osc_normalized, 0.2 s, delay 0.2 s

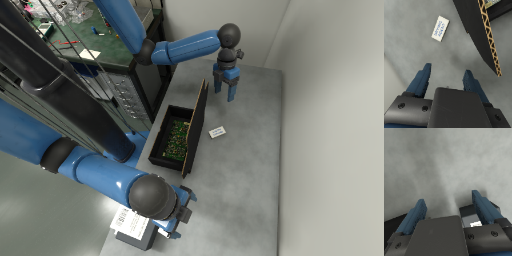R 555 -187 156, 26 0 -97, 1 -100 0, 94. L 493 284 148, 14 -22 -97, -88 42 -22, 67. Base. Camera 606 -190 733, -24 41 -88, 89 45 -4

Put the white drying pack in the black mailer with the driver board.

[0.000, 0.000, 0.000, 0.000, 0.000, 0.000, -1.00, 0.111, -0.091, -0.084, -0.092, 0.172, -0.112, -0.42, 0.000, 0.000, 0.000]
